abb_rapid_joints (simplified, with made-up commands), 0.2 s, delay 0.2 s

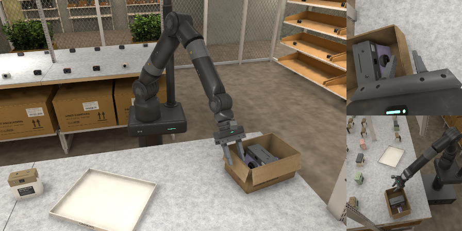R joints -50 29 -23 107 2 11 16, 634 326 103, 57 16 -81, 28 -96 0, 44. Camera 1343 28 718, -87 8 -49, 11 99 -3
MoveAbsJ [-50.2,28.8,-22.5,107.0,1.7,11.2,15.7], v10, fine, tool0;
g_MoveTo 44.5;

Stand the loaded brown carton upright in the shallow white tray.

MoveAbsJ [-48.7,31.1,-21.2,105.5,2.4,10.5,15.4], v50, fine, tool0;
g_MoveTo 41.2;
